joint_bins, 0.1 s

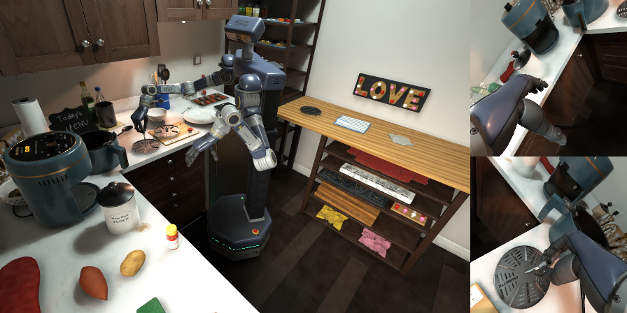R joints 27 66 -67 67 74 -64 -23, 613 -69 120, 1 4 -100, 60 80 4, 6, tips 15 34 124, 24 55 126, 6 56 125, -10 43 56, -22 42 51. L joints 97 47 -46 121 65 -105 -6, 331 414 210, 0 0 -100, -100 0 0, 96, tips 15 12 123, 21 -106 124, 4 -106 125, -13 -107 122, -28 -104 102. Torso joints 680. Base. Camera 439 1274 818, -23 -79 -56, -97 25 5

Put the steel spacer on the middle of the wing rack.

129 127 128 129 127 129 128 0 128 128 128 128 128 128 128 128 128 128 128 128 128 128 128 128 128 128 128 128 128 128 255 128 128 128 128 128 128 128 128 128 128 128 128 128 128 128 128 128 128 128
